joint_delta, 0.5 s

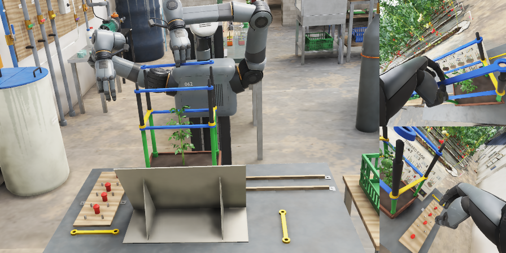R joints 91 121 -52 127 115 -77 27, 437 -330 396, -1 0 -100, 99 16 -1, 30, tips 17 24 124, 26 70 124, 6 70 125, -13 40 67. L joints 154 45 -90 99 118 -97 100, 416 -66 488, 1 -1 -100, -94 -35 0, 1, tips 17 -32 107, 25 -55 109, 6 -45 64, -14 -43 56. Torso joints 456. Base. Camera 1913 137 910, -91 -11 -40, -9 99 -8

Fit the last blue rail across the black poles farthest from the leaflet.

R500501500501500500500501t500500500i500500500m500500500r500500500 L505509498524480520490499t504487494i499513491m500500500r500500500 B500500500
